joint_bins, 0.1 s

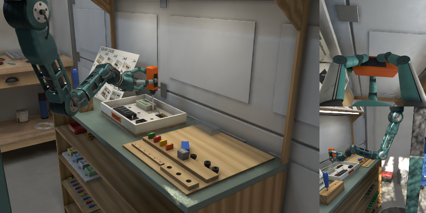R joints -31 14 98 -14 -60 50, 633 200 1023, 100 -9 -2, -2 -45 89, 40, tips 0 -20 147, 17 10 147, -39 23 154. Torso joints 715. Base. Camera -148 -1057 1389, 52 79 -32, 83 -56 -1

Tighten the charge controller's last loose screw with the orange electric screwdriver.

132 126 132 140 127 115 44 128 126 129 131 130 130 125 129 130 128 128 128 128
